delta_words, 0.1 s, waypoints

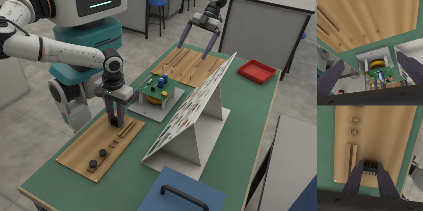R -124 664 677, 0 100 0, -89 0 46, 31. L 181 558 1048, -42 77 -48, 75 0 -66, 128. Base. Camera 686, 3 65 76, 100 -5 0

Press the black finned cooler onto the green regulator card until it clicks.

R right 9 up 26 away 8 tipaway 0 close 10 L right 0 tipaway 0 B500500500
